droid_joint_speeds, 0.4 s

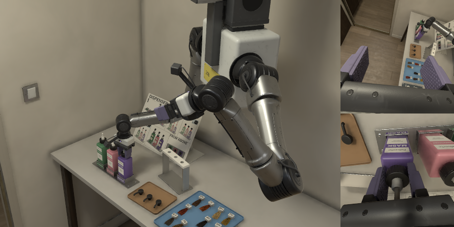R joints -1 12 8 83 12 -84 138, 380 -374 167, 0 0 -100, 55 -84 0, 37. L joints 21 58 23 125 -70 88 -14, 389 354 779, 43 -75 -51, -86 -51 3, 94. Torso joints 763. Base. Camera 744 1351 1313, -29 -84 -46, -95 33 1

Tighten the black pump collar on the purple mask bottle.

[0.05, -0.23, 0.28, 0.00, -0.23, -0.04, 0.65, 0.66, 0.00, 0.00, 0.00, 0.00, 0.00, 0.00, 0.00, 0.00, 0.000, 0.000, 0.000, 0.000]
